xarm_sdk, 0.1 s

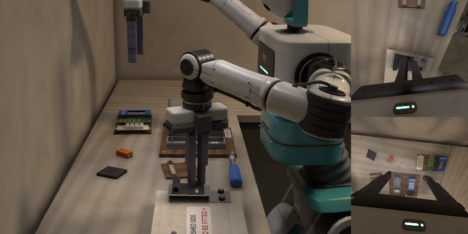R 499 -160 268, 0 0 -100, -13 -99 0, 128. L 362 329 72, 0 0 -100, -96 -28 0, 12. Base. Camera 471 1493 560, -5 -96 -28, -100 5 0
right.set_servo_cartesian([499.3, -160.1, 267.9, 180.0, -0.1, -7.3])
right.set_gripper_position(850)
left.set_servo_cartesian([361.8, 328.9, 72.3, 179.8, -0.2, -73.6])
left.set_gripper_position(80)
base.move(0.0, 0.0, 0.0)

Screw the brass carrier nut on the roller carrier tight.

right.set_servo_cartesian([499.6, -160.3, 267.7, 180.0, -0.1, -7.3])
left.set_servo_cartesian([362.6, 328.6, 72.5, 180.1, -0.2, -101.6])
left.set_gripper_position(0)
base.move(-0.1, 0.0, 0.0)
